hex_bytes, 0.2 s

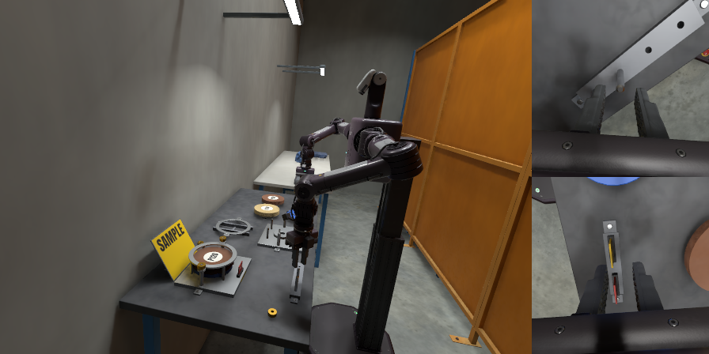R 269 468 1599, 0 100 0, -98 0 20, 25. L 157 528 843, 0 100 0, 84 0 55, 30. Base. Camera 624, 2 25 97, 100 -7 0

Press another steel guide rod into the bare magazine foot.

800800800800800800C557FF7FB8DE800800800BA3800800800
